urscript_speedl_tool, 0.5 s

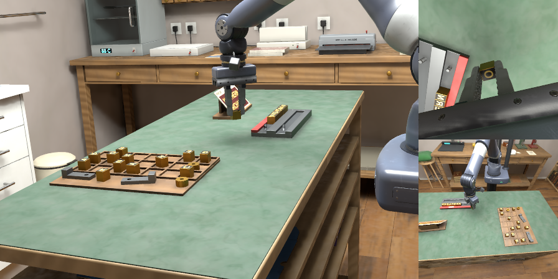R 54 305 1397, 0 100 -1, -96 0 -28, 23. Base. Camera 1243, -2 26 96, 100 6 0

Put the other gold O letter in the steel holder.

speedl(in_tool([-0.140, -0.260, 0.000, 0.01, 0.00, 0.70]), a=5)
rq_move(255)
set_base([0.000, 0.000, 0.000])
